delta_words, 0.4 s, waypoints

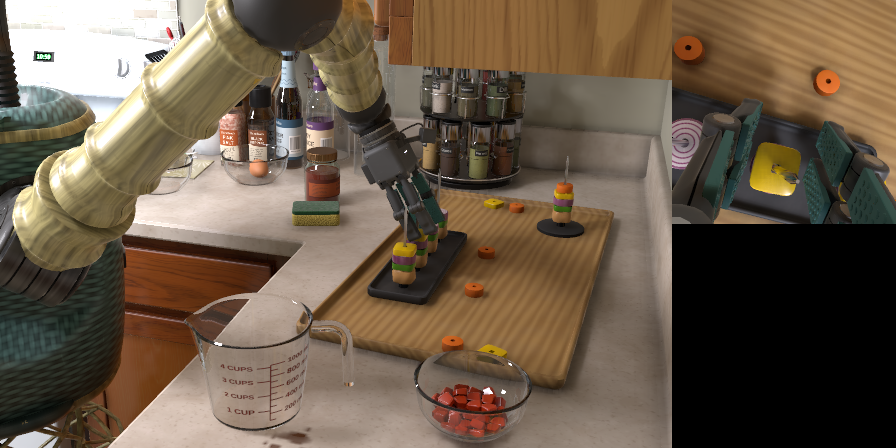R 146 470 1250, 47 86 -18, -35 0 -93, 43. Base. Camera 1490, 0 36 93, 100 0 0

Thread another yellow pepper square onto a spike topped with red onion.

R up 30 B500500500
